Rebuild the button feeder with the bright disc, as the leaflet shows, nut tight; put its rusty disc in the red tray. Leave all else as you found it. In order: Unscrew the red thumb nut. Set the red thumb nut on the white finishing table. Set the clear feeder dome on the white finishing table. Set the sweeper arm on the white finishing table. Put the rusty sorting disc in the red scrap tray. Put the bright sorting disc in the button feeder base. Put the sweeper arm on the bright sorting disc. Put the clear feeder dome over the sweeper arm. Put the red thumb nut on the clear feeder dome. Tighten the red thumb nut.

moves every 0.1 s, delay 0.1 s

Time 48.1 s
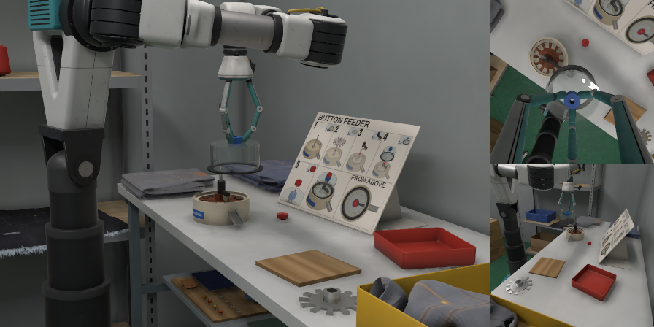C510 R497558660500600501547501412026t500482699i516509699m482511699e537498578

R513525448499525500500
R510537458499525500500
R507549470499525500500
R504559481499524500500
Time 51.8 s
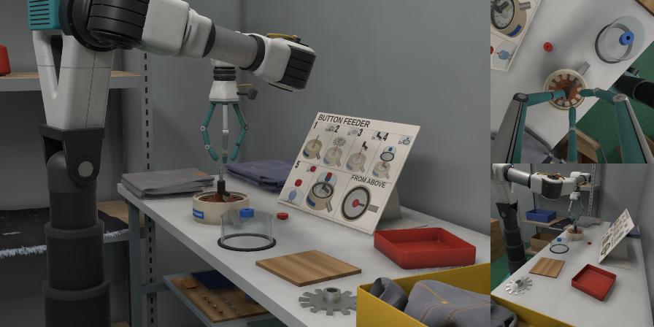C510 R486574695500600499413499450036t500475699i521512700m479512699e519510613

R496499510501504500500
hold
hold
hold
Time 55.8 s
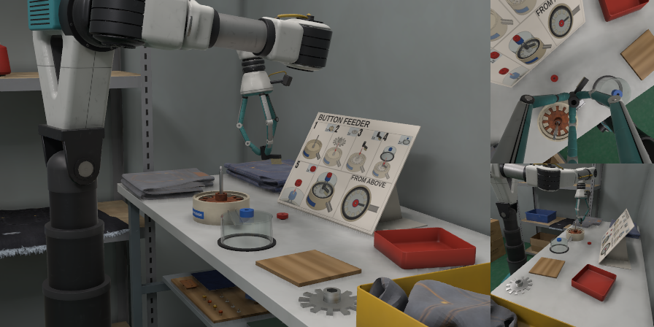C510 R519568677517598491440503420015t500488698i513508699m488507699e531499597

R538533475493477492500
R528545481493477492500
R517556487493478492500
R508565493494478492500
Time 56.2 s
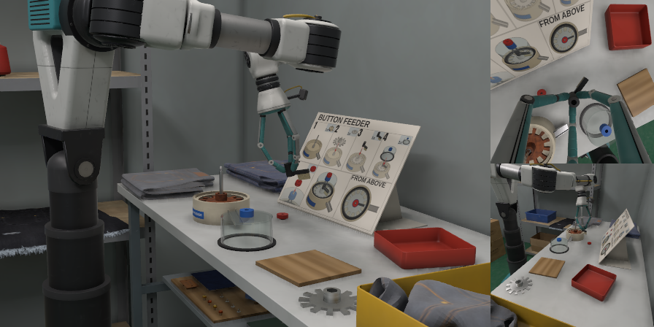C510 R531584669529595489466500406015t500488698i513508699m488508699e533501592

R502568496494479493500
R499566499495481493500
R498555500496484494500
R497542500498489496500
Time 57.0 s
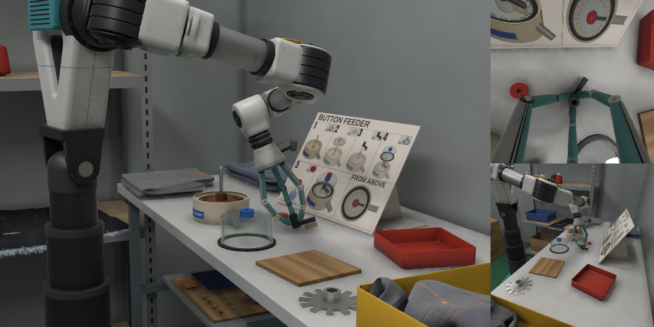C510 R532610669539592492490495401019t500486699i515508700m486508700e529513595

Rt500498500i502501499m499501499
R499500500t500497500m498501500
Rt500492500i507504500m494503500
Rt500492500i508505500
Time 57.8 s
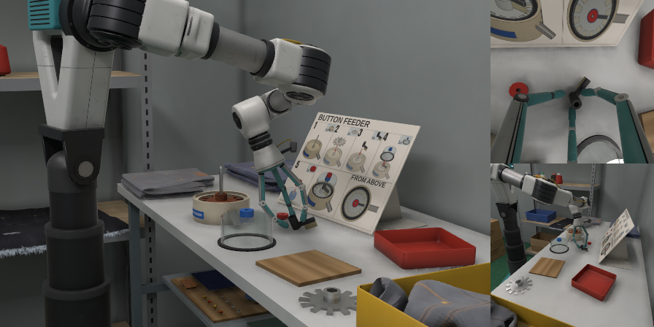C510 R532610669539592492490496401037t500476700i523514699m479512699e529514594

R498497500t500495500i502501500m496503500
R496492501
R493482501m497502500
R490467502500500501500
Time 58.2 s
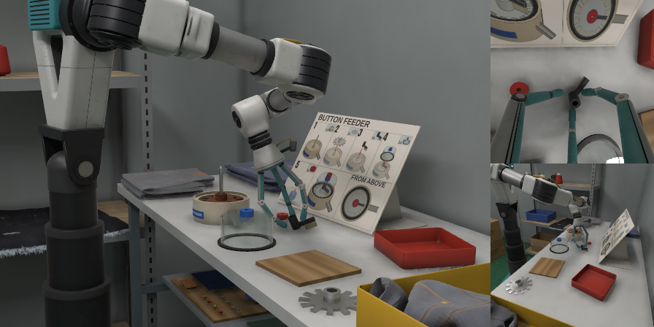C510 R531609669539592492490495401045t500471700i525515699m475515699e529513594

R490453502501500503500
R492441502501500506500
R493436503502500509500
R489435507502500511500
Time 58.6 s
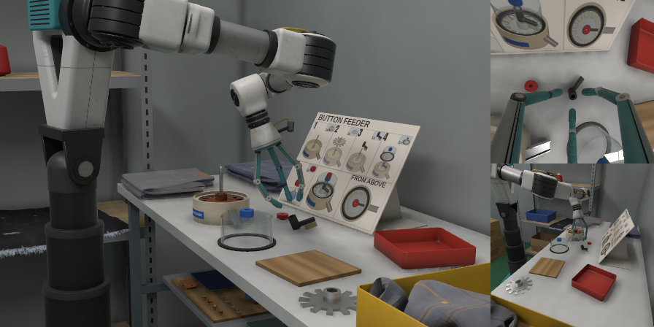C510 R528589670533594494490497401045t500471700i525515699m475515699e532505592

R480439513502500512500
R468450521502500512500
R458464527502500512500
R450479533502500511500
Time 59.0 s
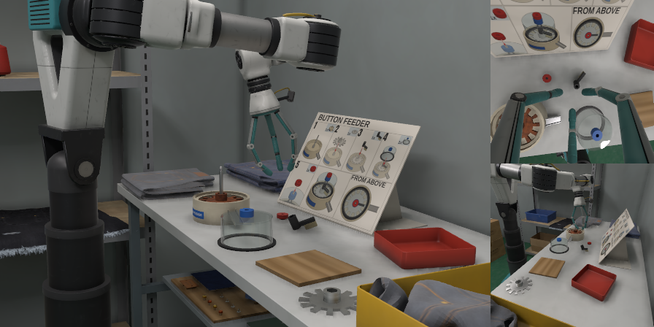C510 R519575675521598496490498400045t500471700i525515699m475515699e532499594

R446490536502500511500
R443497537501500510500
R444500536502500510500
R446501534502500509500
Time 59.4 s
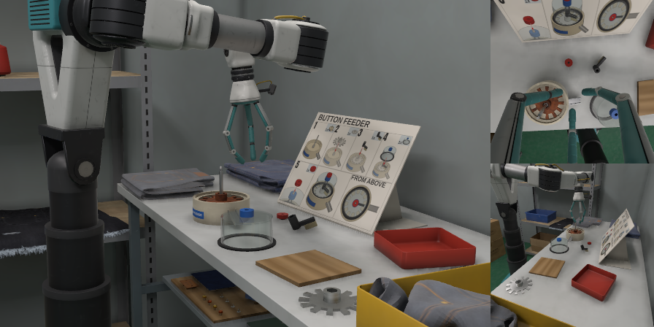C510 R499573689508600498491499400045t500471700i525515699m475515699e526501606

R452502530502500508500
R462501524502500506500
R473500517501500504500
R484500510501500503500
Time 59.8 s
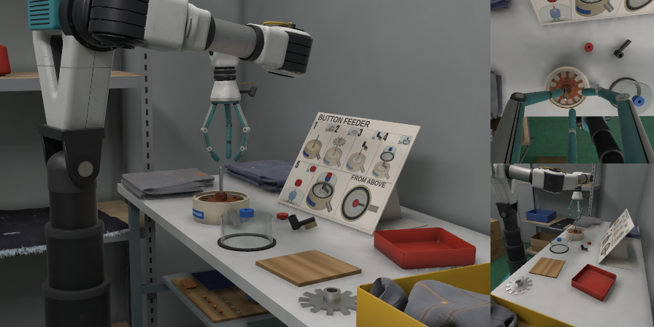C510 R487574696502600499491500400045t500471700i525515699m475515699e520504614

hold
hold
R498499500
hold
hold
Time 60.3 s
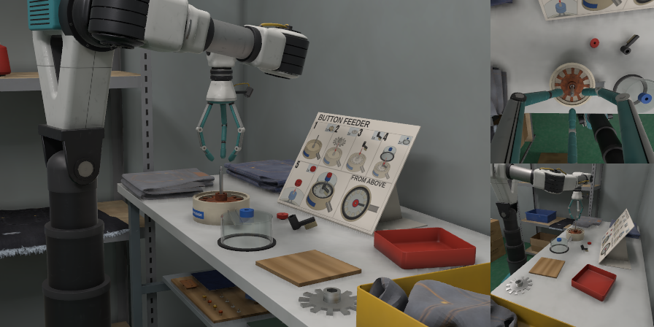C510 R485574698500600500491500400045t500471700i525515699m475515699e519504615

hold
R499506500
R499514500
R499530500
R498543500
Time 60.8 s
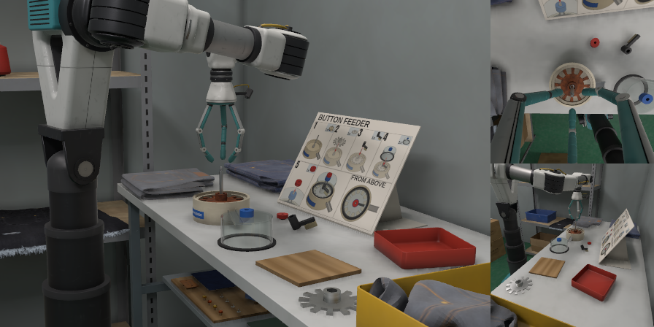C510 R485578697500600500491500400045t500471700i525515699m475515699e519506615

R498552500
R498554500
R499545500e492526498
R498534500t500503500i498499500m502499500
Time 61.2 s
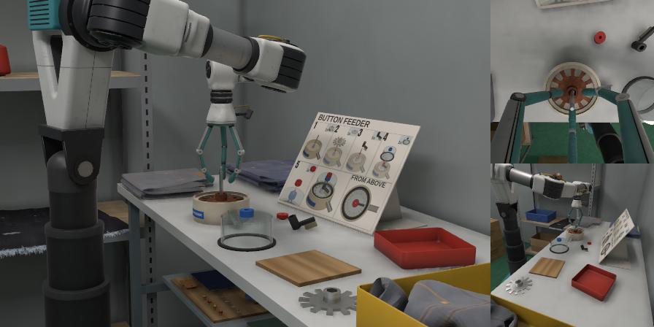C510 R485595697500600499491499400045t500471700i525515699m475515699e517514615

R498521500t500505500i496498500m504497500
R498511500t500505500
Rt500505500i496498500m504498500
Rt500505500i496498500m504498500
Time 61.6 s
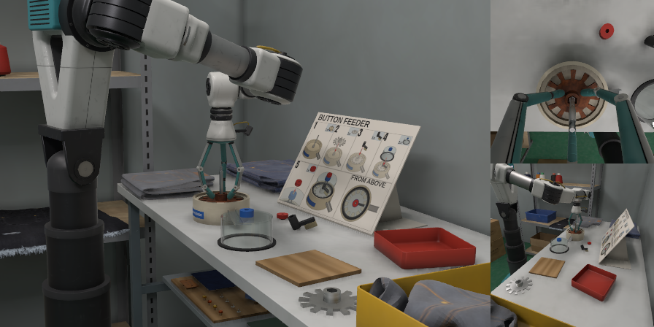C510 R485600697500600500491500400035t500477700i521513699m479512699e516518614

Rt500505500i496498500m504498500
Rt500501500i496497500m499500500
Ri500499500m499500500
Rt500510497i489494496m512493496
Rt500518494i480489492m522487492
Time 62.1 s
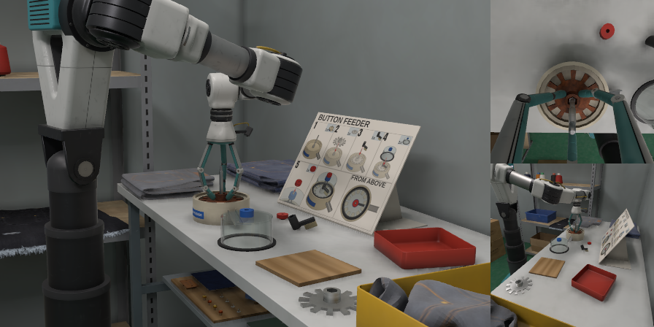C510 R485601698500600500491500400029t500480699i518510699m481511699e516518614

Ri482490494m520488493
Rt500517494i480489492m523486491
Ri480490492
R499495500i480491493m523485491
R499490500i480492493
R499481500
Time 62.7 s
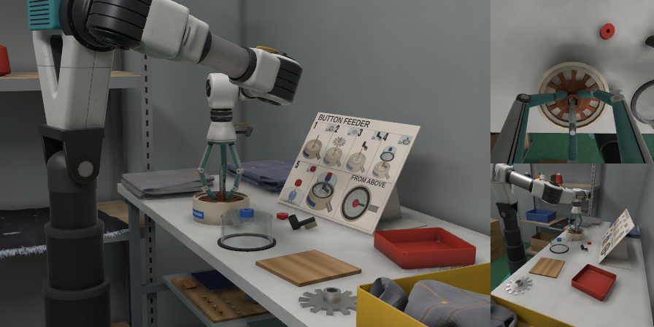C510 R485600698500600500491500400027t500482699i516509698m481512699e516518614

R498471499t500519493i477490491m526483489
R498458499t500521493i475487490m528481488
R499444500t500524491i471487487m528479486
R501438498t500515495i479489491m521487491
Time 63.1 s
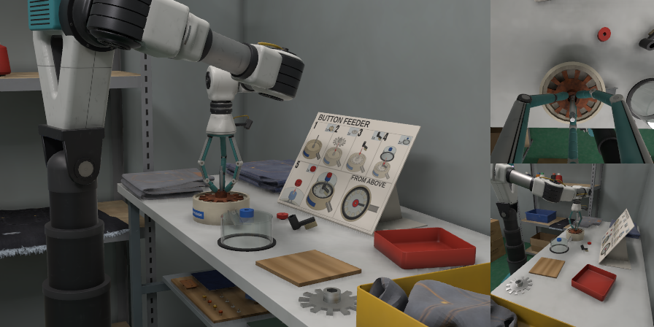C510 R485589697500600500491500400005t500492695i506503695m491505696e518512614

R504432495t500516494i482490491m523488489
R514440485i483490492m525487488
R528460472t500515495i483490492m519485490
R541486460
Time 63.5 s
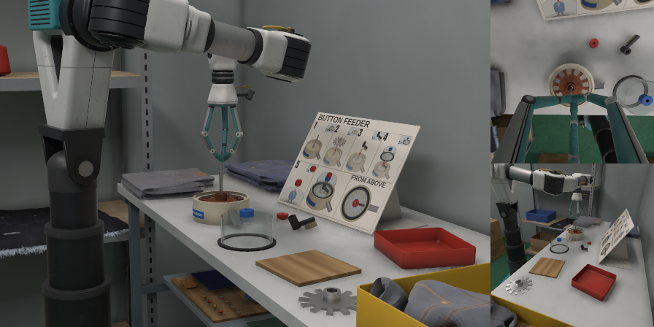C510 R488571695500600501491501400000t500495695i503500694m499505695e523503611

R548498455t500492504i508506506m491500505
R535501466t500497504i504505506m494498505
R518500481t500499503i503504505m496498504
Rt500503501i498500501m502498501
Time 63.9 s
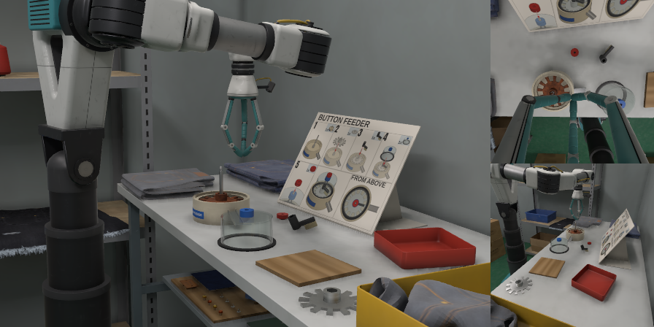C510 R502570681500600501491501400005t500490700i508504700m493504700e531503597

Rt500506500i495498500m505497500
Rt500506500i495498500
R497499502t500501499i499499499m502499499
R493500505t500493499i505503499m495502499
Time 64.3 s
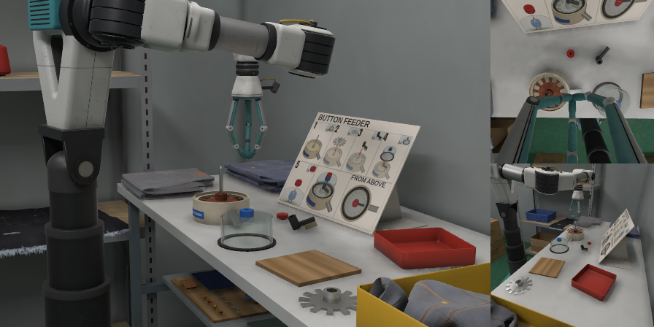C510 R502570681500600500491500400000t500494700i506503700m495503701e530502597

R486502511t500483499i514508499m486508499
R477504520t500479500i518511500m481511500
R470506527m485509500
R466507531
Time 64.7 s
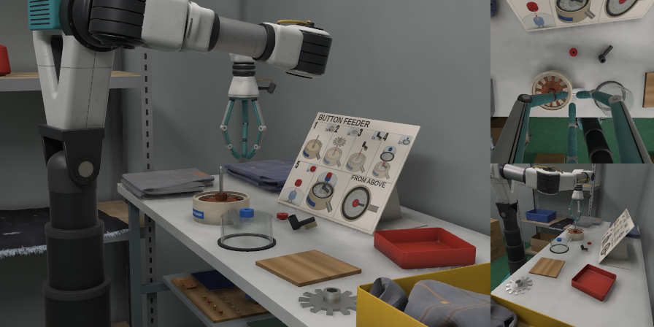C510 R497571687500600500491500400040t500473700i523513700m478513700e527503604

R466507531
R470506527
R476504521
R485502513
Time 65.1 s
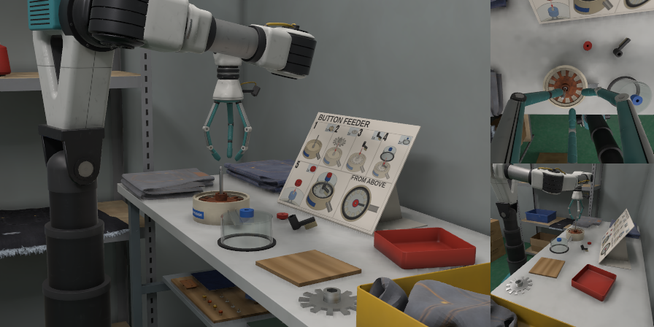C510 R487573696500600500491500400045t500471700i525514700m475514700e521504614

R491501506
R496500502
hold
hold
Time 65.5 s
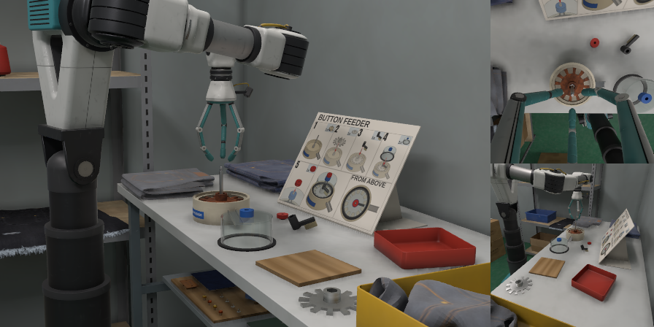C510 R485574698500600500491500400045t500471700i525514700m475514700e519504615

R499505500
R499514500
R499530500
R499543500
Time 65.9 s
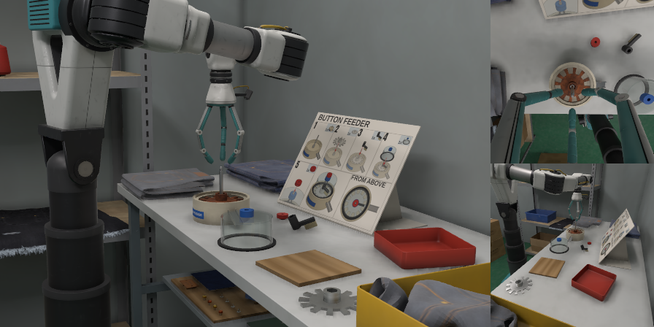C510 R485578698500600500491500400045t500471700i525514700m475514700e519506615

R498552500
R498553500
R499545500
R499533500t500503500i498498500m503498500
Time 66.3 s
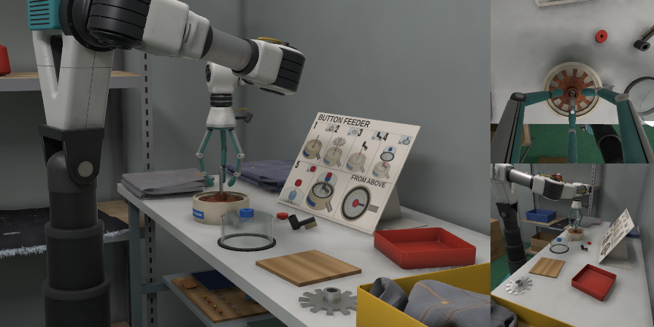C510 R485595698500600500491499400045t500471700i525514700m475514700e517514615

R499520500t500505500i496497500m505497500
R498511500t500505500i496497500
Rt500505500i495498500m505497500
Rt500505500i495498500m505497500
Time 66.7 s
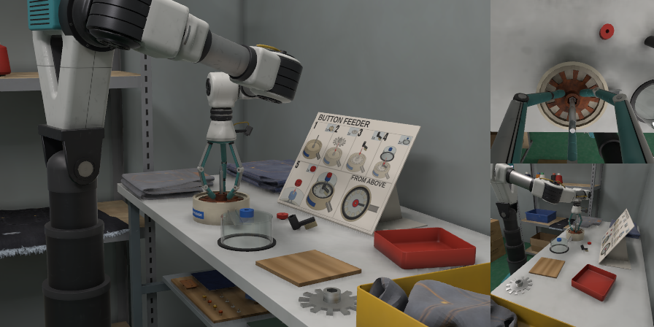C510 R485601698500600500491500400032t500478699i519511700m481511700e516517615

R499499500t500505500i496498500m505497500
Rt500505500i499500500m500500499
Rt500508497i489494496m512493495
Rt500517494i477487491m524486490
Rt500524490i468481485m533480485
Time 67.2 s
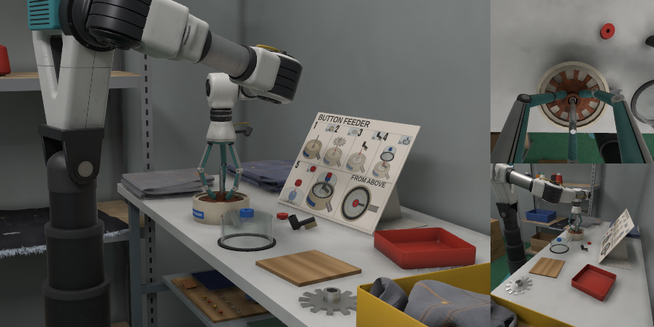C510 R485601698500600500491500400027t500481699i517510699m483511699e516517614

Ri469483486
Rm531481486
Rt500515495i479488492m522486491
R499495500t500518494i475486489m526484489
R499490500t500521492i472484487m529482487
R499481500t500523491i470484486m531481486
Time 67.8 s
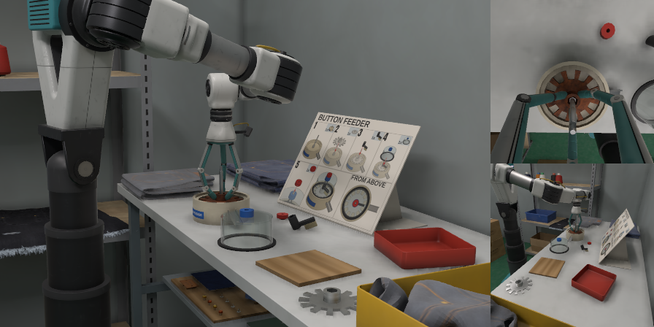C510 R485600698500600500491500400025t500482698i516509699m483510699e516517614

R499470500t500523492
R499456500i469486487
R499443500i473488489m525481488
R499436499t500516494i481494492m518481490
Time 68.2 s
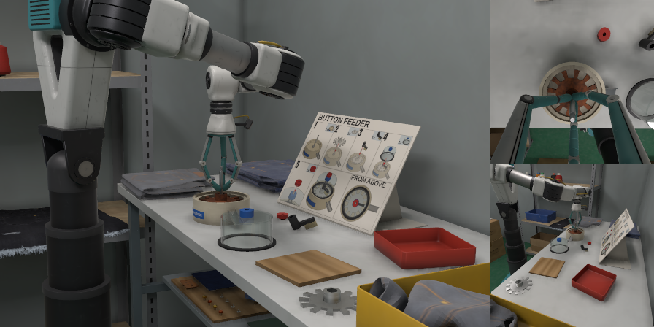C510 R486589697500600500491500400000t500493695i504498694m505505692e518512614

R500433495t500516495i480493492m509483495
R511444485m511486493
R528465472t500515495i481495493m509487494
R542484460t500496503i502508505m489499506
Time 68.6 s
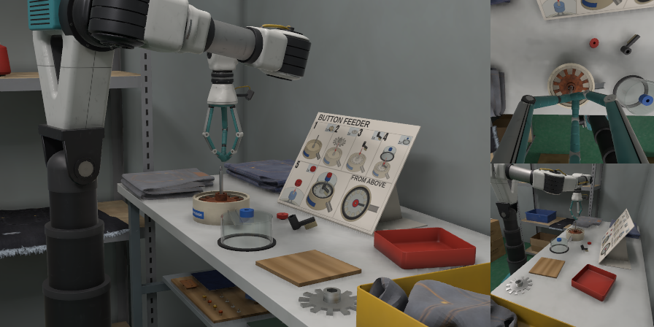C510 R488572695500600501491501400001t500493696i506496694m507504693e523502611

R542495460t500498503m490498506
R527497473i501507504m492496505
Rt500503501i497502502m500497501
Rt500504500i496499500m502498500
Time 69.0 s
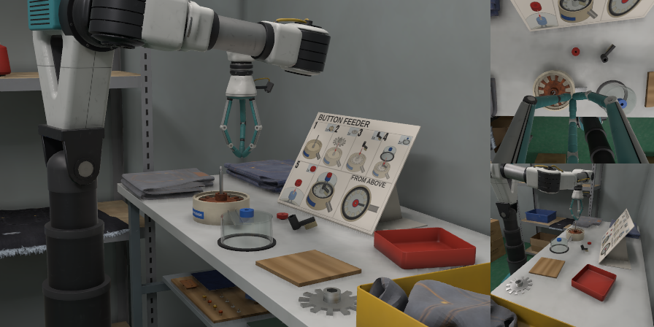C510 R500570683500600501491501400002t500491699i508504699m496503700e530502599

Rt500505500i495498500
Rt500503499i495498498m505497498
R496500503t500499499i499500499m501499499
R492501506t500489499i509505499m491505499
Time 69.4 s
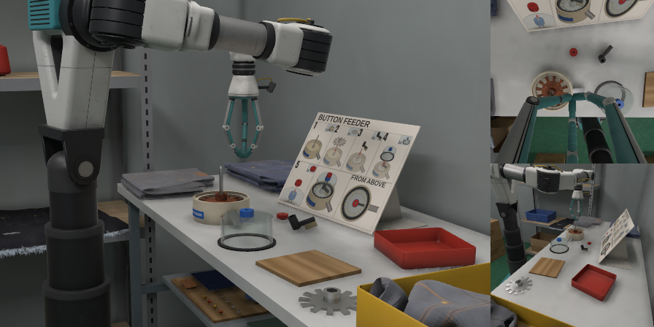C510 R500570684500600500491500400000t500493700i506503700m496503700e529502600

R484503514t500480500i517510500m482511500
R476505521t500481500i518510500m481511500
R470507527
R468507528
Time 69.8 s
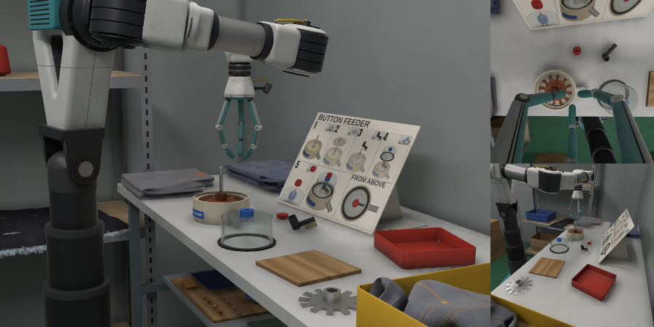C510 R495571688500600500491500400039t500473699i523513700m478513700e526502606

R471507526i501501500m498501500
R476505521
R484504514
R490502508
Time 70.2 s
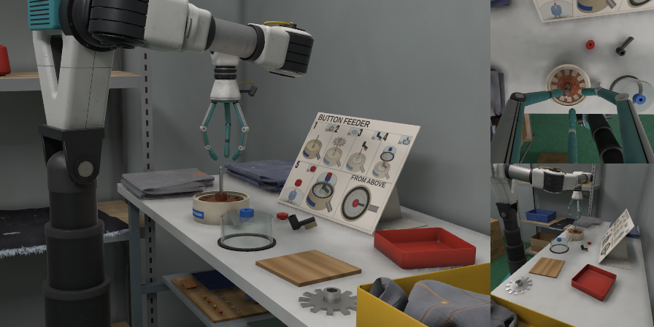C510 R486573696500600500491500400045t500471699i525514700m475514700e520503615

hold
hold
hold
R498505500
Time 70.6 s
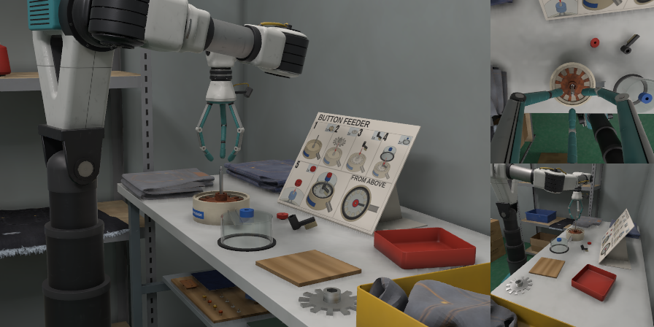C510 R485574698500600500491500400045t500471699i525514700m475514700e519504616

R499514500
R499531500
R499545500
R498553499
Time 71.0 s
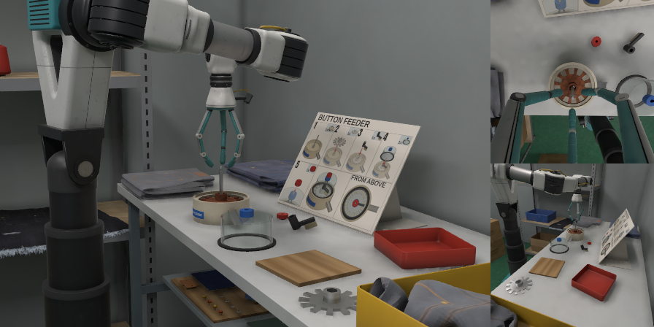C510 R485582698500600500491500400045t500471699i525514700m475514700e519508615

R498554499
R498545500
R499535500t500502500i497499500m503498500
R499521500t500504500i496498500m504497500
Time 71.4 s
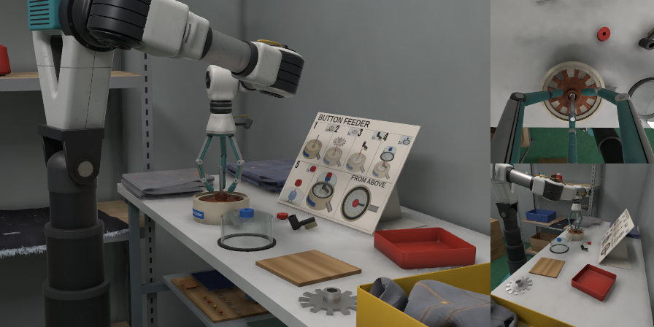C510 R485599698500600500491500400042t500472699i524514700m476514700e516515615

R499511500t500504500i496497500m505497500
Rt500504500i496497500m505497500
Rt500504500i496497500m505498500
R499500500t500504500i496498500m505498500
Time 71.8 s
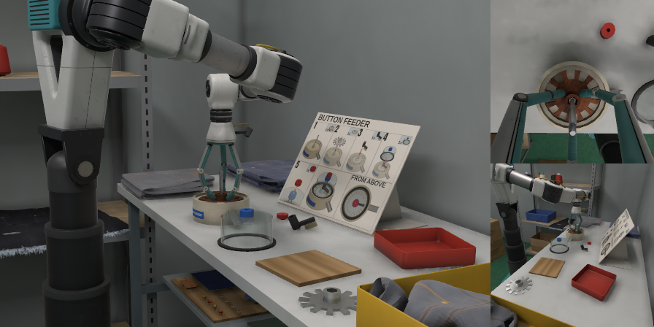C510 R485601698500600500491500400031t500478699i519510700m481511700e516517615

Rt500504500i496498500m500500499
Rt500504500i499500500m500500499
Rt500501500i498499499m503498499
Rt500506498i491495497m512493497
Rt500512496i482490494m520488494
Rt500516494i478488491m523486491
hold
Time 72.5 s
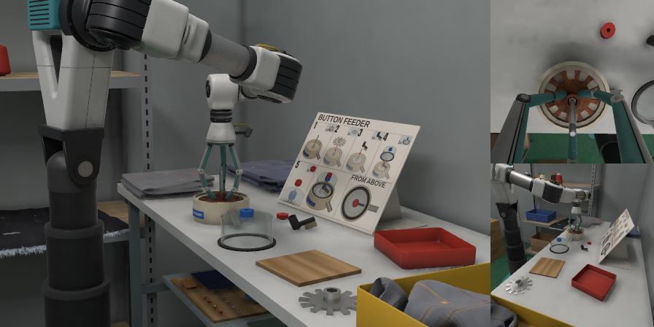C510 R485601698500600500491500400025t500482698i517509699m483511699e516517615

hold
Ri479490492
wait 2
R499497500
R499495500
R499493500
R499490500
R499499500
hold
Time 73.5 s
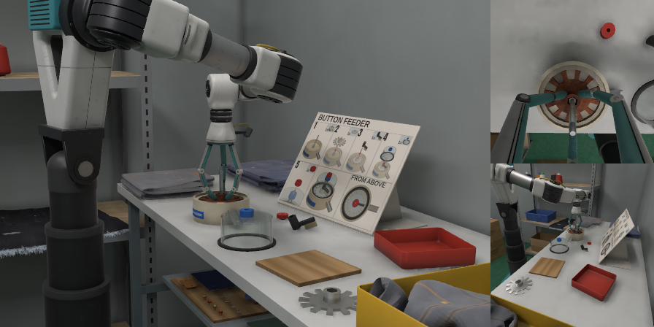C510 R485601698500600500491500400025t500482698i517508699m484512699e516516614

Rt500514496i478492492m519484492
hold
hold
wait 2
R500500500500496500500
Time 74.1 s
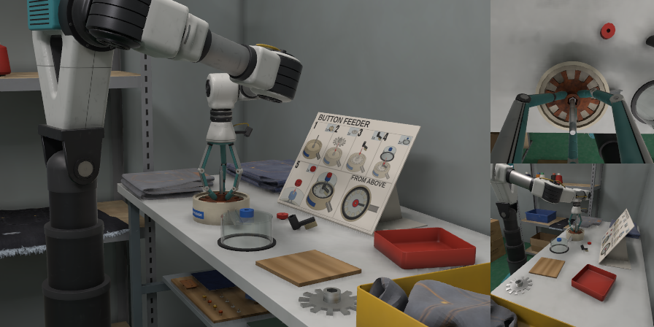C510 R485601698500600500491500400025t500482698i517508699m484511699e516517614

R500500500500491500500i477493492m519483492
R500500500500488499500
R499499500500488499500
R499497500500491500500
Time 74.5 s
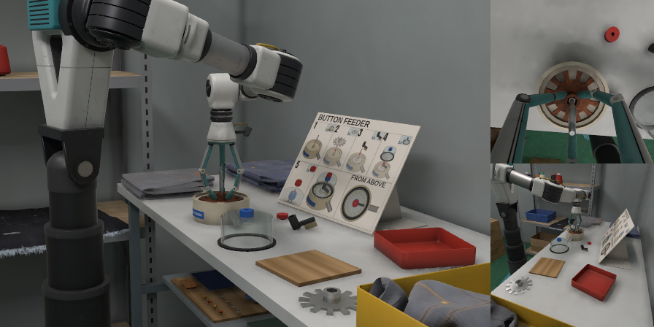C510 R485601697500600500502500400025t500482698i515509699m482509699e516516615

R499495500500495500500i480492493m521486492
R498493500
R498491500i482491493m522488491
R498489500m524488491
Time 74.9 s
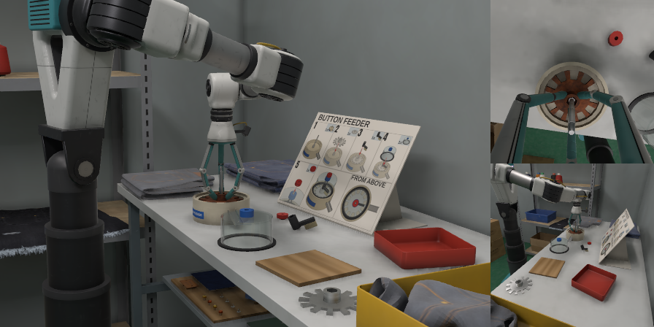C510 R485600697500600500507500400025t500481699i514510699m482509700e516516614

R498499500
hold
Ri481490492m521486491
hold
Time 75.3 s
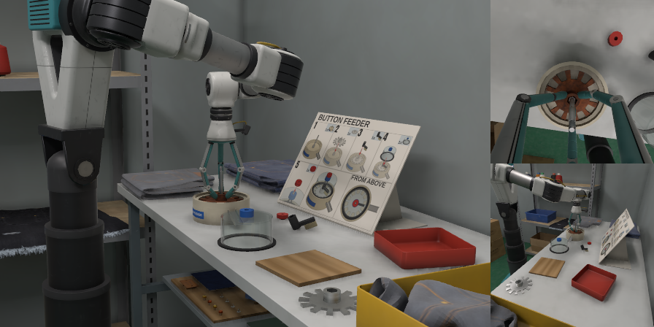C510 R485600697500600500507500400024t500482698i515509699m483510699e516515615

hold
R499501500
Rt500509497i488493496m514491495
Rt500502499i497498499m503498499
Rt500499500i501500500m499500500
Rt500499500i501501500m499501500
Rt500498500i501501500m499501500
Rt500498500i502501500m498501500
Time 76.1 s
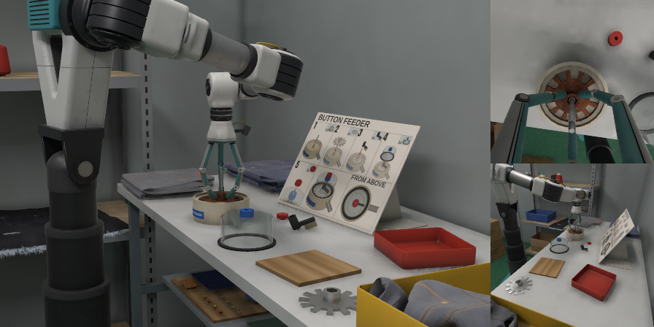C510 R485600697500600500507500400029t500479698i517511699m481511700e516516615

Rt500495500i505503500m496502500
Rt500496501
Rt500497501i504502500
hold
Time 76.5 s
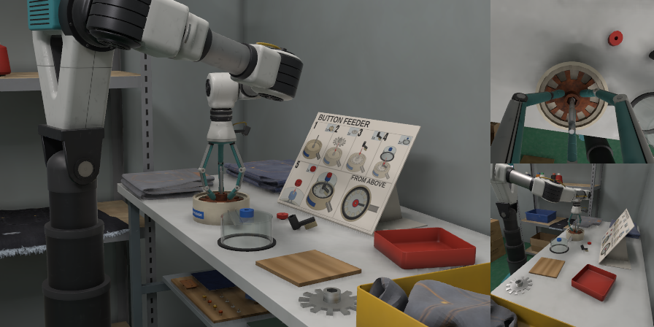C510 R485600697500600500507500400039t500474699i522513699m477513700e516516615

R499500500t500499500
R499502500
R499504500t500504500i497498500m504498500
R498504500m505497500
Rt500505500i497497500m505497500
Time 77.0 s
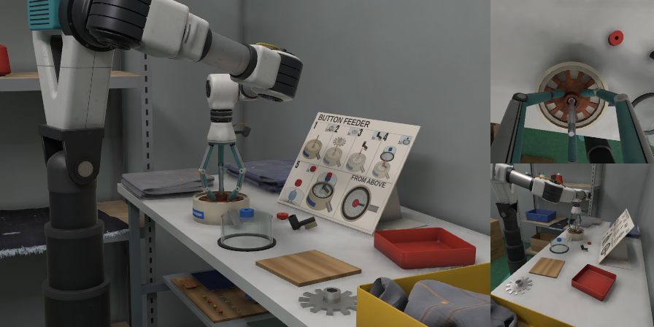C510 R485601697500600500507500400034t500477699i520512699m479512700e516516615

Rt500505500i497498500m505497500
Rt500505500i496498500m505497500
Rt500501500i496498500
R500501500t500499500i501500500m500499500
Rt500508498i492495497m509494497
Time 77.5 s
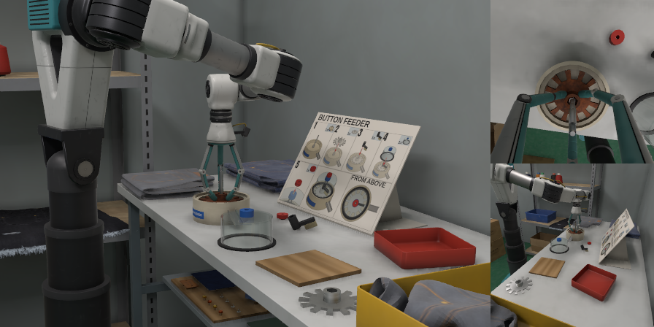C510 R485601697500600500507500400026t500481699i517509699m483510699e516516615

Rt500518494i480489492m521488492
Rt500526490i470483487m532482486
Ri471483487
Rm530481486
R500500499500499500500
R500500500500494500500i471484487
R500499500500488499500
